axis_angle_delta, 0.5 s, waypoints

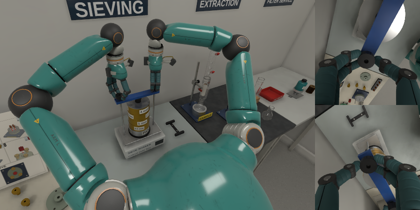R 457 -86 328, 0 1 -100, -91 41 1, 22, tips 0 -20 145, 12 19 146, -12 20 146. L 454 74 328, 0 0 -100, -93 -36 0, 23, tips 0 20 145, 12 -20 147, -12 -20 146. Base. Camera -99 218 729, 67 -39 -63, -48 -88 4

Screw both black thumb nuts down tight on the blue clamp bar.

right position: -0.2 0.0 0.0; rotation: 0.00 0.01 -1.00 64.9; gripper: 0.8; thumb: 0.0 1.3 -0.5; index: 0.0 -1.1 -0.3; middle: 0.0 -1.0 -0.3
left position: 0.0 0.2 0.0; rotation: 0.00 0.00 -1.00 65.2; gripper: 0.8; thumb: 0.0 -1.0 -0.4; index: 0.0 1.0 -0.3; middle: 0.0 1.0 -0.3
base: 0.0 0.0 0.0
